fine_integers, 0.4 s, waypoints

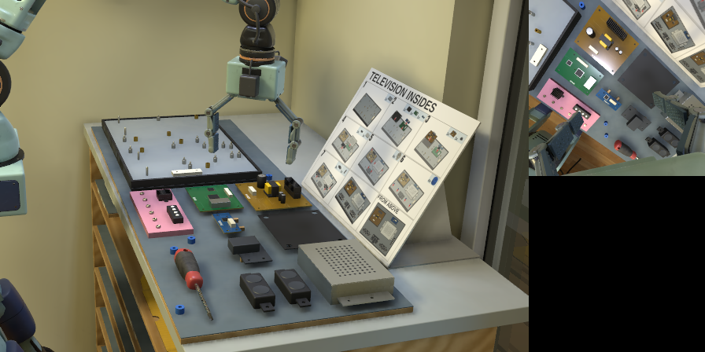R 508 -117 152, -1 0 -100, 82 -57 -1, 138. Base. Camera 53 -1458 644, 32 88 -35, 95 -32 4
50800,-11663,15239,-27744,-14527,182,13800,0,0,0

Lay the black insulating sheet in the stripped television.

58258,-16530,7011,-23252,-21060,-97,13799,0,7,0
